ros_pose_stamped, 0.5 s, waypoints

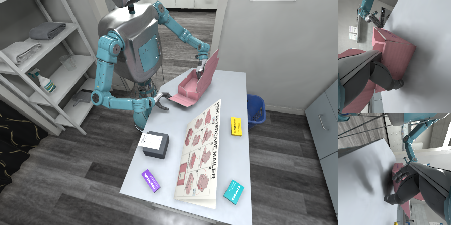R 410 -243 56, 58 34 -74, -27 94 22, 52, tips 15 13 124, 21 80 125, 5 80 125. L 512 105 21, 52 -13 -84, 11 99 -8, 35, tips 15 -22 124, 19 -71 125, 4 -72 125. Base. Camera 786 -757 833, -35 48 -81, 86 50 -8
right_pose: {position: {x: 0.4102, y: -0.2430, z: 0.0555}, orientation: {x: -0.095, y: 0.928, z: 0.150, w: 0.328}}
right_gripper: {position: 0.0517}
right_thumb: {thumb_x: 0.0149, thumb_y: 0.0134, thumb_z: 0.1243}
right_index: {index_x: 0.0212, index_y: 0.0803, index_z: 0.1250}
right_middle: {middle_x: 0.0048, middle_y: 0.0797, middle_z: 0.1248}
left_pose: {position: {x: 0.5125, y: 0.1048, z: 0.0206}, orientation: {x: 0.044, y: 0.959, z: -0.054, w: 0.275}}
left_gripper: {position: 0.0348}
left_thumb: {thumb_x: 0.0149, thumb_y: -0.0215, thumb_z: 0.1239}
left_index: {index_x: 0.0195, index_y: -0.0706, index_z: 0.1249}
left_middle: {middle_x: 0.0038, middle_y: -0.0721, middle_z: 0.1252}
base: {forward: 0.0000, left: 0.0000, turn_left: 0.000}

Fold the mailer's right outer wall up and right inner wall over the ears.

right_pose: {position: {x: 0.4448, y: -0.2221, z: 0.0869}, orientation: {x: -0.016, y: 0.913, z: 0.184, w: 0.365}}
right_gripper: {position: 0.0523}
right_thumb: {thumb_x: 0.0150, thumb_y: 0.0129, thumb_z: 0.1243}
right_index: {index_x: 0.0212, index_y: 0.0805, index_z: 0.1250}
right_middle: {middle_x: 0.0037, middle_y: 0.0809, middle_z: 0.1258}
left_pose: {position: {x: 0.5051, y: 0.1003, z: 0.0077}, orientation: {x: 0.060, y: 0.988, z: 0.014, w: 0.145}}
left_gripper: {position: 0.0356}
left_thumb: {thumb_x: 0.0148, thumb_y: -0.0217, thumb_z: 0.1239}
left_index: {index_x: 0.0223, index_y: -0.0734, index_z: 0.1256}
left_middle: {middle_x: 0.0038, middle_y: -0.0720, middle_z: 0.1252}
base: {forward: -0.0001, left: -0.0001, turn_left: 0.000}
